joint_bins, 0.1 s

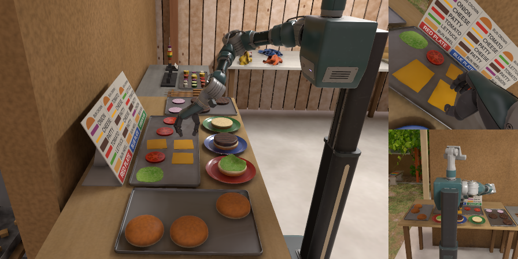R joints 73 41 -108 106 25 -59 88, 532 -84 61, 2 0 -100, 100 7 2, 40, tips 15 19 124, 21 74 125, 4 75 125, -13 76 122, -27 78 109. Torso joints 833. Base. Camera 517 1080 639, -1 -90 -43, -100 0 2

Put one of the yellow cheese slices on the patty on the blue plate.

123 126 128 123 123 131 130 110 128 128 128 128 128 128 128 128 128 128 128 128 128 128 128 128 128 128 128
